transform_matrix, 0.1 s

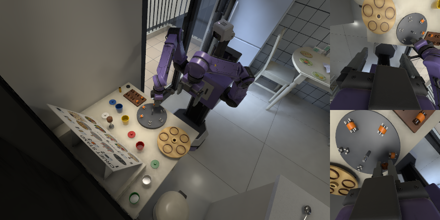R 474 -117 83, 0 0 -100, -63 -78 0, 19. L 482 82 323, 0 0 -100, 0 -100 0, 94. Base. Camera 1000 298 885, -52 -33 -79, -67 73 14
right matrix: 0.776 -0.631 -0.001 0.474 -0.631 -0.776 -0.004 -0.117 0.002 0.004 -1.000 0.083; gripper: 0.019
left matrix: 1.000 0.000 0.000 0.482 0.000 -1.000 0.001 0.082 0.000 -0.001 -1.000 0.323; gripper: 0.094
base: 0.000 0.000 0.000

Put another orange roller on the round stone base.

right matrix: 0.894 -0.449 0.000 0.459 -0.449 -0.894 0.005 -0.067 -0.002 -0.004 -1.000 0.064; gripper: 0.000
left matrix: 1.000 0.000 0.000 0.482 0.000 -1.000 0.000 0.082 0.000 0.000 -1.000 0.323
